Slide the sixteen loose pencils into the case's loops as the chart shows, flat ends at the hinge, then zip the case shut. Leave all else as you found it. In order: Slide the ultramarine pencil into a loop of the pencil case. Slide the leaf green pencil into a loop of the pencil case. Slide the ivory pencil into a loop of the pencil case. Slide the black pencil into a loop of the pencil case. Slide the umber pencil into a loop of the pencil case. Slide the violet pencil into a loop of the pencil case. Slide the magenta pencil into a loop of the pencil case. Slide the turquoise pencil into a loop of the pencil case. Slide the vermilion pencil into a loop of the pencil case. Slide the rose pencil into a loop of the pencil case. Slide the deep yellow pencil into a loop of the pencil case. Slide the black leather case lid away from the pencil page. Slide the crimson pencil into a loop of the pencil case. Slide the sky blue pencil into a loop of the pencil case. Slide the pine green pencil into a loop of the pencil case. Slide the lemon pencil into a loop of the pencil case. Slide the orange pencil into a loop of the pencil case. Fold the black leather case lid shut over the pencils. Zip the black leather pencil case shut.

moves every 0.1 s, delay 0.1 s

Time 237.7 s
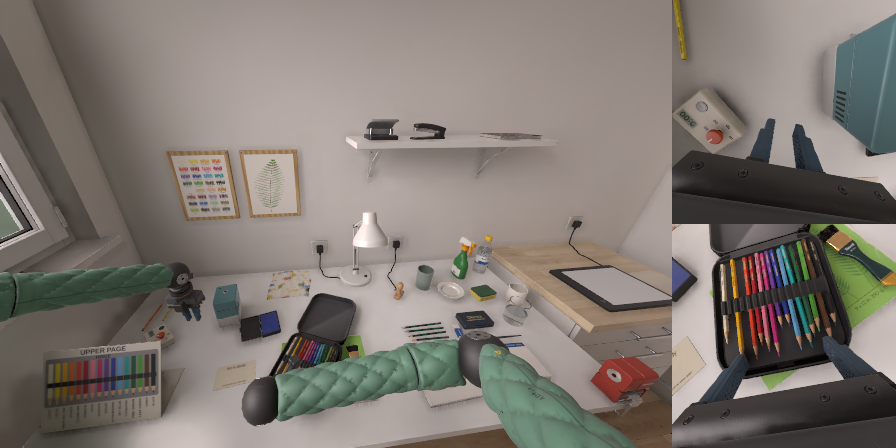C526 R468688354517583553595500469104e583627335 L360681416501600506600499499026e323567306

L447501535498496501500
L449500534498496501500e524513533
L451500533498496501500e529515538
L454500532498496501500e534519541
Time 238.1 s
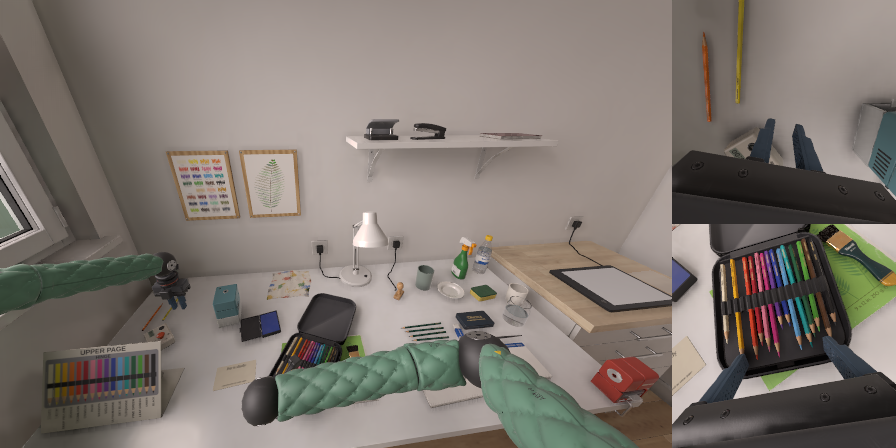C526 R468688353517583553595500469104e583627335 L337682432500600502600500505026e329571316

L461502527498496500500e536524538
L473504518e532523532
L485504510500499501500
L495501504
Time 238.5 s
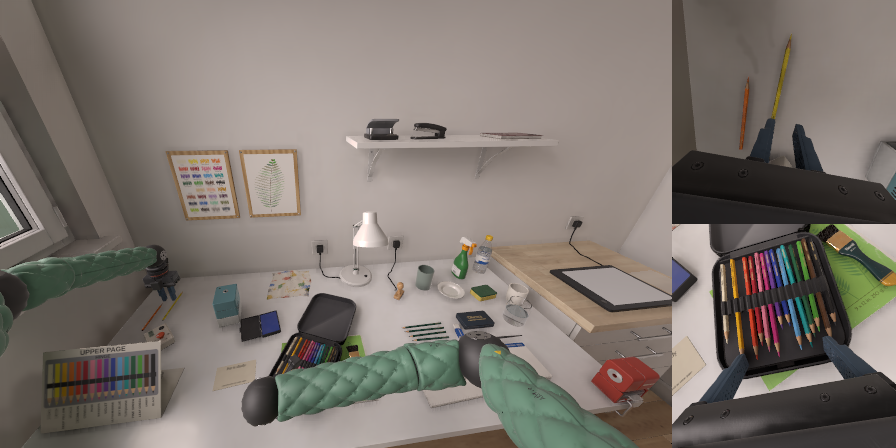C526 R468688353517583553595500469104e583627335 L320683443501600499599499510026e340577327

L499500500
L501499498
hold
hold
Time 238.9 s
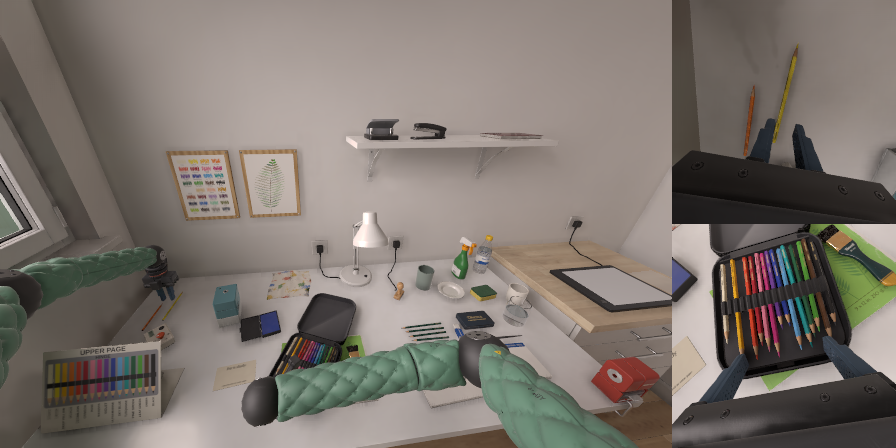C526 R468688353517583553595500469104e583627335 L319684444500600500599500510026e341578329

L501503493
L501509486
L500516478
L500520475
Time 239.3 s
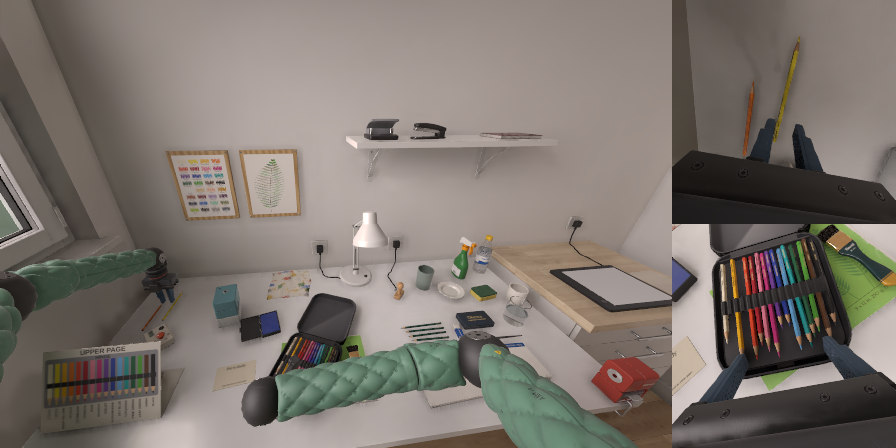C526 R468688353517583553595500469104e582627335 L319687442500600499599500510026e340579327

L500521480
L500520488
L501514495
L502506499
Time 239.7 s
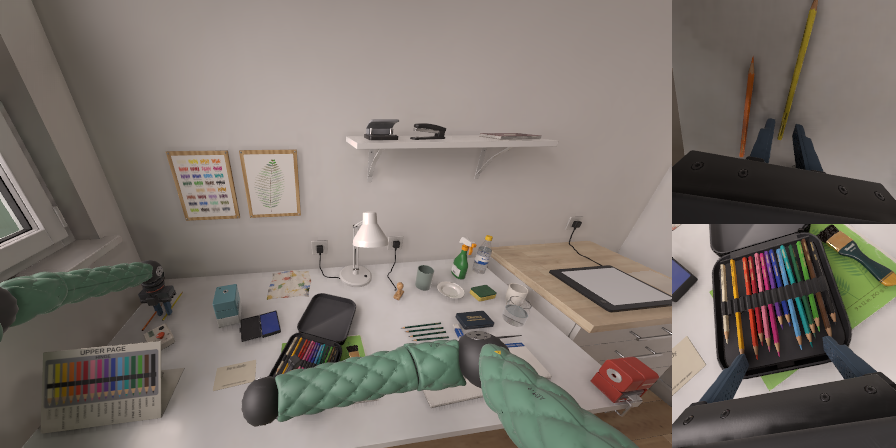C526 R468688353517583554595500469104e583627335 L318696434500600500599500510026e336582323

hold
L501499499500500500474
hold
hold
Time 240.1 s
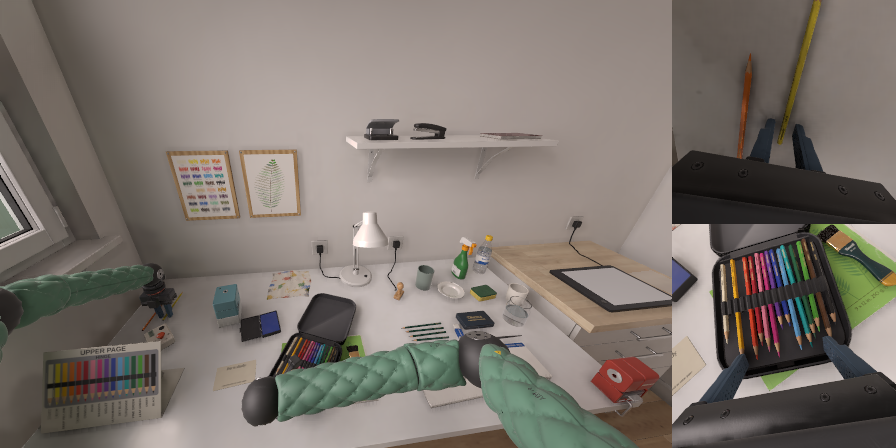C526 R468688353517583553595500469104e583627335 L318698434500600500599500510022e337583323

hold
hold
hold
L500490499
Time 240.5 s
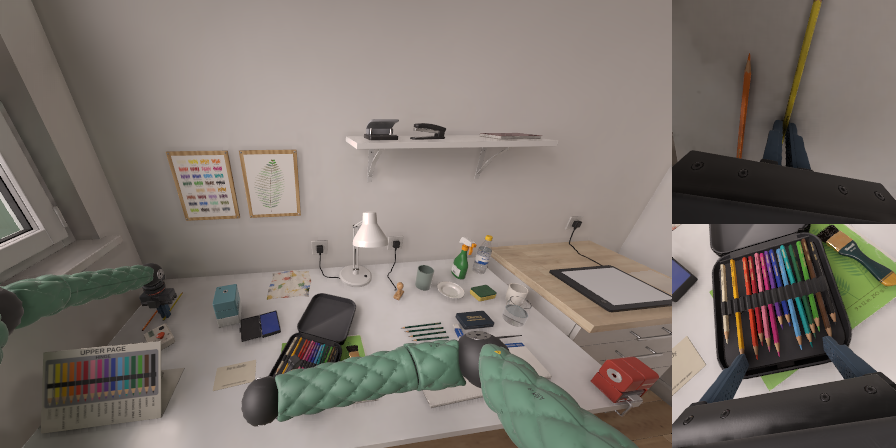C526 R467688354517583554595500469104e582627335 L318698434500600499599500510007e337583323

L502480499500501500500e502495503
L509467503500505500500e501488503
L518462507500511500500e503487507
L532469513499520500500e511493514
